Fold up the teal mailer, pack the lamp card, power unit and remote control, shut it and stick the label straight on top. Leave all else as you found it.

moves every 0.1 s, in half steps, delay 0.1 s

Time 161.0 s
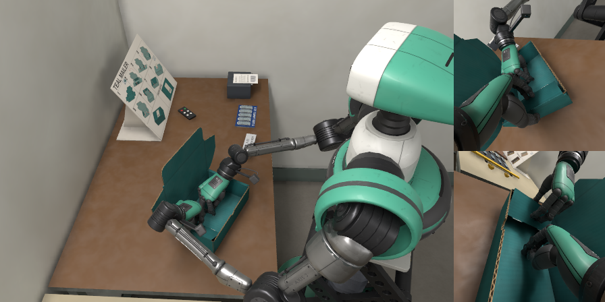C545 R481753430486598488427482434000t514551617i524544623m503552622r490542560l478541554e583710477 L469742405498600497456497410033t515485624i523438624m506436625r490460564l479460558e518705335

L497510497489502505500t500493500i500504500m500507499
L496508496491502503500t501492500i500504500m500507499
L496508496493502501500t501490499i500504499m500506498r500499499l500500499
Rm500499500 L497504494496502501500t501489499i499506499m500508498
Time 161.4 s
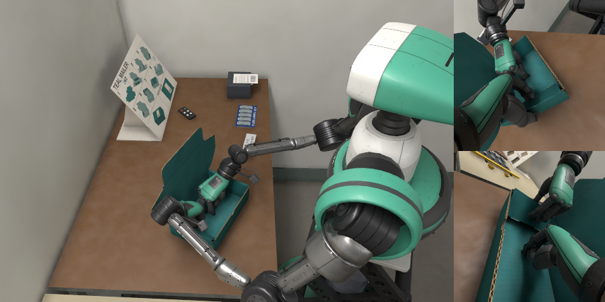C545 R481753430486598488427482434000t514551617i524544623m503552622r490542560l478541554e583710477 L468743404495599490455489411024t515481624i523442625m506441625r490460563l479460557e517704335

Ri505509503 L496504493t501488498i499507498m499508497
L496504493503500500500t501489498i499507499m499508498r500500499
L494504494t501488498i499508498m499510497
L493502493503500497500t501487497i499509497m500511496r500500499l500500499
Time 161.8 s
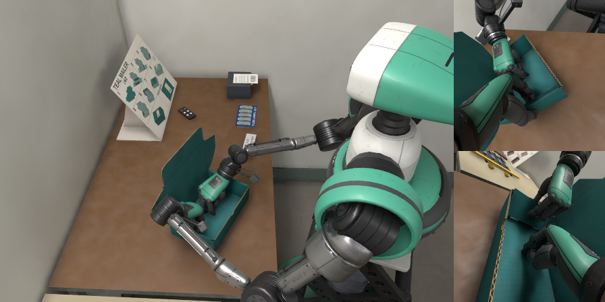C545 R481753430486598488427482434000t514551617i525545623m503552622r490542560l478541554e583710477 L468743403495599491454489412018t515476624i523445625m506443625r490459562l478460556e517704334

L492504491504500496500t502487497
L493504490506498497500t502486497i498510497m499512495r500500499
L493504490506498497500t501485497i498510496m498512494
Rm501499499 L493504490506500497500
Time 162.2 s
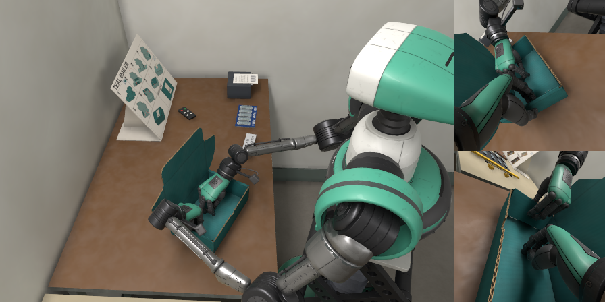C545 R481753430486598488427482434000t514551617i525546623m503552622r490542560l478541554e583710477 L468743402497600495455494411015t515474623i524445625m506443626r490459561l478460555e518704334

L493504490506500497500t502485496i497512495m499513493r500499499l501499499
Rt495494502i504507503 Lt502484496m500514493
Lt502483495i497513494m500514492r500499499
hold
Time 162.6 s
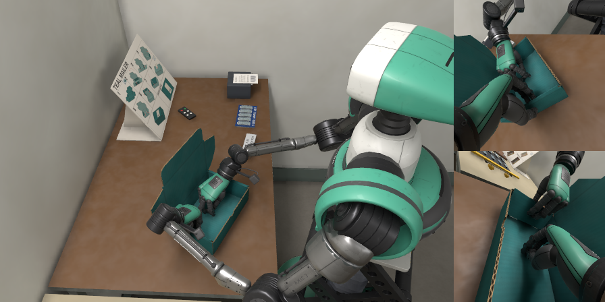C545 R481753430486598488427482434000t514551617i526547624m503552622r490542560l478541554e583710477 L467743402498600497454497411014t515474623i523445625m507444625r490458560l479459554e518704333

Lt502481495i497514494m498515492r500500499l500500499
hold
L494504494500500497500t502479494i497514494m497516491
L493504493504500496500
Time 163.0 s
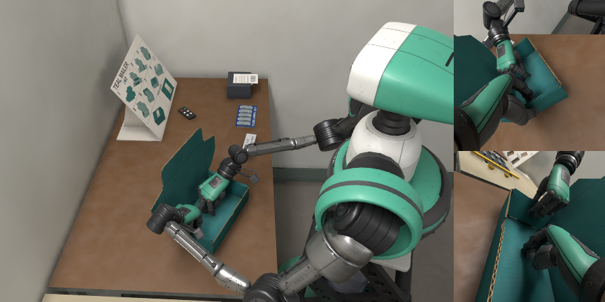C545 R481753430486598488427482434000t514551617i526547624m503552622r490542560l478541554e583710477 L467743402498600497454497411013t516473623i523446625m509444625r490458559l479459554e518704333

L492504489511500495500t502477493i497515493m496517490r499500499
Ri503506502 L489504486516500493500
L489506486514500492500t502476492i496516492m497518489r500499499l500500499
L490512490509500495500i496518492m497519489r500499499
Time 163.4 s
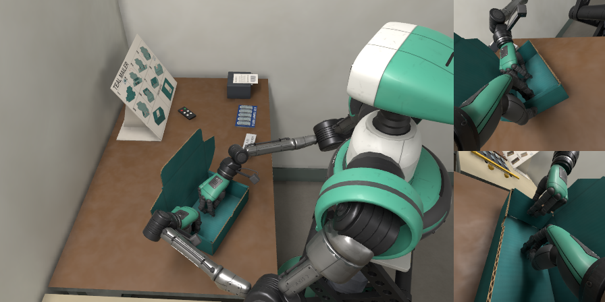C545 R481753430486598488427482434000t514551617i527549625m503552622r490542560l478541554e583710477 L467743400503600506454507411012t515471623i524445625m507444625r490458559l478459553e518704333

L492520494t503476491i496518491m497519488
L493524496
Ri501503501 L494528494t502475491i493519490m499519488r500500499l500499499
L496532496
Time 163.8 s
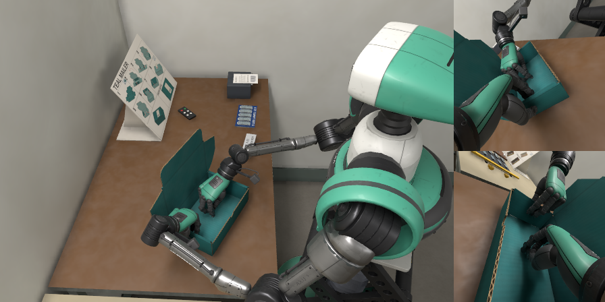C545 R481753430486598488427481434000t514551617i527550625m503552622r490542560l478541554e583710477 L466744400503600508454509412008t516469622i524447624m507446624r490458558l478459552e518704333

L494532497t503471488i496516492m498515492r500499499
hold
L494524500t504471487i498514493m500513493r500500499
Ri501502501 Lt504470487i497515493m500514493r500500499
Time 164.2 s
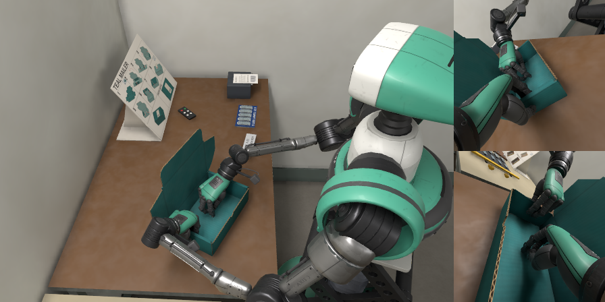C545 R481753430486598488427481434000t514551617i526549625m503552622r490542560l478541554e583710477 L466745400503600508454508412003t515468621i523450623m505449622r490457557l478458552e519705333

hold
hold
L497526500t503473488i494511494m499512493l500500499
L497530500t503476490i494510495m499511494
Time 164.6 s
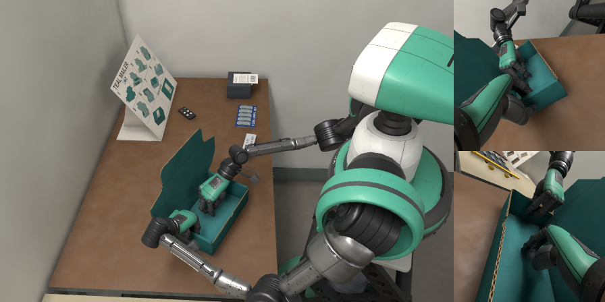C545 R481753430486598488427481434000t514550617i526549625m503552622r490542560l478541554e583710477 L466745400503600508454508411003t516467621i526450623m506449622r490457556l478458551e519705333

Rt495494502 L497532500t502478492i495509496m499510495
L497534500t502479492i497510495
Lt502478492i497511495
L497534500
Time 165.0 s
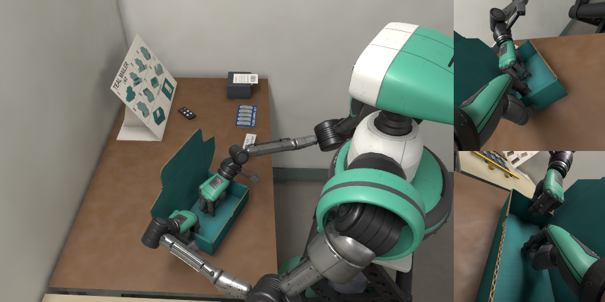C545 R481753430486598488427481434000t514550617i526549625m503551622r490542560l478541554e583710477 L466746400502600508454508412003t516468621i523450623m508449622r490456555l478458551e519705333

Ri501502501
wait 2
L497528500t502479492i497510495m497509495
L497520500
L497514500
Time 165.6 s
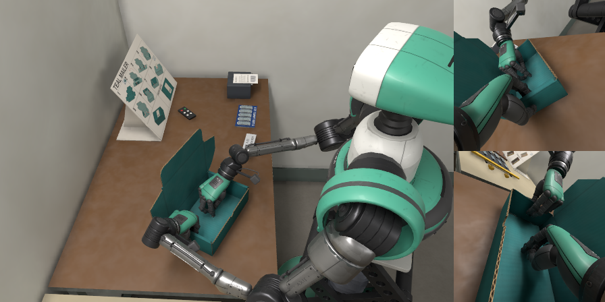C545 R481753430486598488427481434000t514550617i526549625m503551622r490542560l478541554e583710477 L466746400502600508454508412003t516468621i521450623m506449622r490456556l478458551e519705333

Ri500502501 L497510500t502476490i499512494m499511494
L497508500t503473489i499513493m499512493
Lt504468486i497518492m500517492
Ri501502500 Lt504467485m503518491
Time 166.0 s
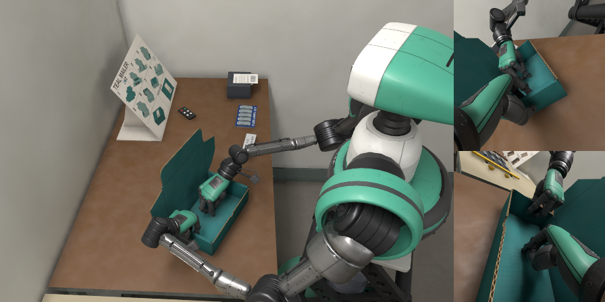C545 R481753430486598488427482434000t514550617i525549625m503551622r490542560l478541554e583710477 L466745400503600507454508412003t516468621i525450623m504450622r490457556l478458551e519705333

Rm500501500 Lt504468486m501517491
Lt503474490i496515493m500514492
L496504498t502482495i498512495m500511495r500500499
Ri501502501 L496498498t501489498i498509497m500508497
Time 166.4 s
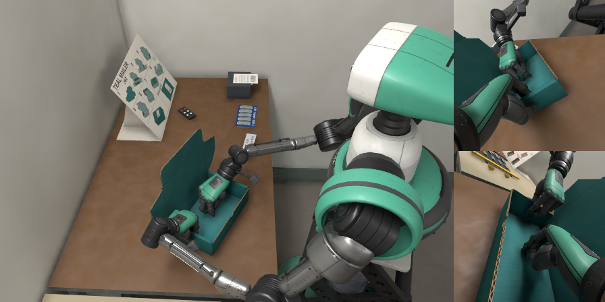C545 R481753430486598488427482434000t514550617i526549625m503551622r490542560l478541554e583710477 L466745400503600508454508412003t516468622i524450625m506449624r490457556l478458551e519705333

L496494496t501493499i498507498m500506498
L496492496t500496499i498506497m499504498
L496498496t500499500i499504498m500504498
L496508498t500501500i499503498m500503498r500500501l501500501
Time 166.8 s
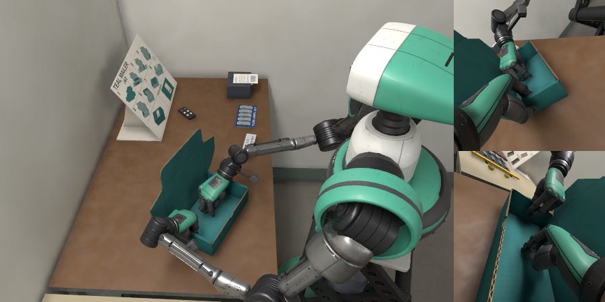C545 R481753429486598488427482434000t514550617i526550625m503551622r490542560l478541554e583710477 L466744399504600507454508412006t516470623i524449625m507449625r490457555l478458551e518704333

Ri500501500 L496512498t500501500i499502499m499502499r500501503l501501502
L496516498t500502500r500501504l501501503
L496518498t501498500i499503499r500501503l501501503
L497522497t500494499i499504499m500505498r500501502l500500501
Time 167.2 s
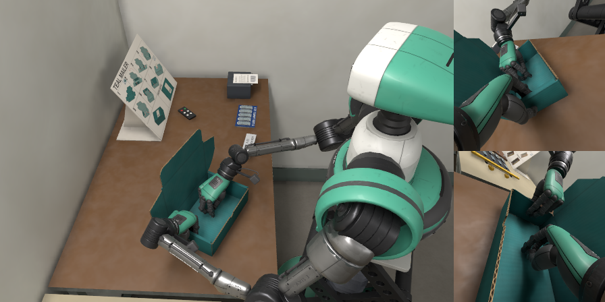C545 R481753430486598488427481434000t514550617i526550625m503551622r490542560l478541554e583710477 L466745399503600508454509412008t516471624i524449625m506449625r490458557l479459553e519705333

Lt500491498i499505498m500505497r500500501l500499499
Lt500493498r499500500
Ri499499501 Lt500492498i499506498m499506498l500499498
L496520496i499505499
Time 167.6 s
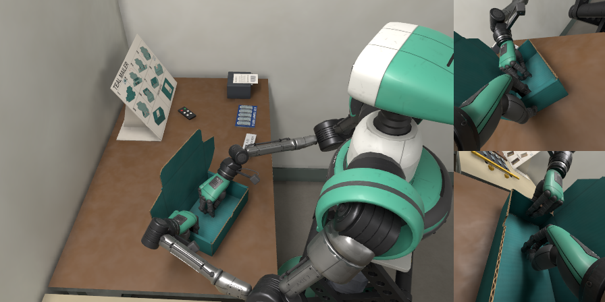C545 R481753430486598488427481434000t514550617i526550625m503551622r490542560l478541554e583710477 L466746400502600508454508412005t516470623i524450625m506450624r490457556l478458552e519705333

hold
Lt499494499
L496520496t499496500i499503499m500503499
L496524496t499497500r500501502l501501501
L496528496t499498499i499502499m500502499r501501504l501501502
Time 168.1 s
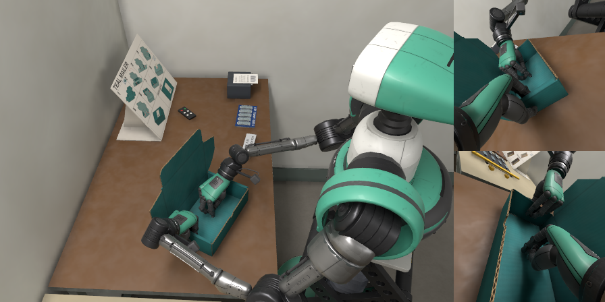C545 R481753430486598488427481434000t514550617i526550626m503551622r490542560l478541554e583710477 L466746400502600508454508412006t516471624i524451625m506450625r489457555l478458551e519705333

Ri499499500 L496530496t499499499r501502505l501501503
L497532494t499499500m500501500r500502506l501501504
L497532494i499501500r500502507
Lt500499500l501501503
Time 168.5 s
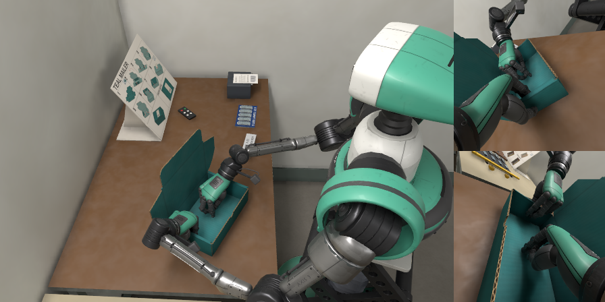C545 R481753430486598488427481434000t514550617i525550626m503551622r490542560l478541554e583710477 L466746400501600509454508412007t515472624i524451625m506450625r490457555l478460555e519705333

Rm499500500 Li500501500r500502508
hold
Rm500501500 Ll500500501
Lr500501508l500500501
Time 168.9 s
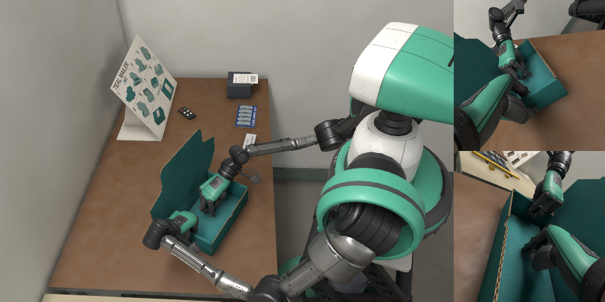C545 R481753430486598488427481434000t514549617i525550626m502551622r490542560l478541554e583710477 L466746400501600509454508412008t515472624i524450626m506450626r490459556l479461557e519705332

hold
Ll501500501
hold
hold
